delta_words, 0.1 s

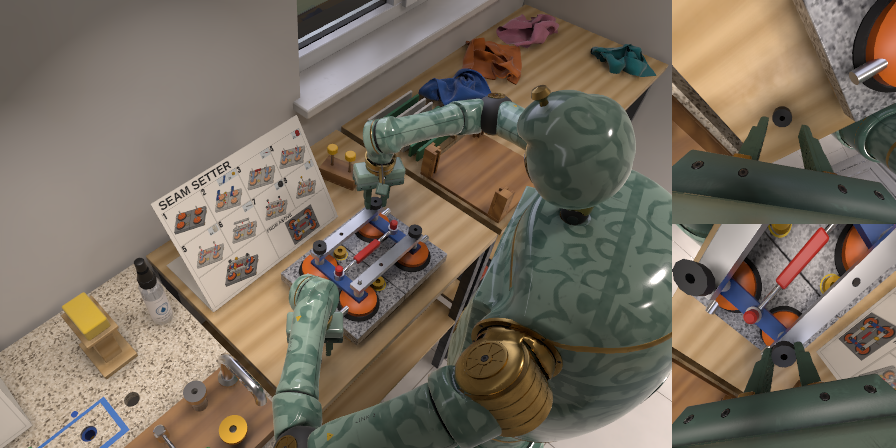R 115 975 884, 0 100 0, -97 0 -23, 29. L -22 1063 537, 1 100 0, 100 -1 2, 43. Base. Camera 1123, 2 77 64, 100 -2 0

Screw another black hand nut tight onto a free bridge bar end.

R right 0 cw 29 close 11 L right 0 B500500500
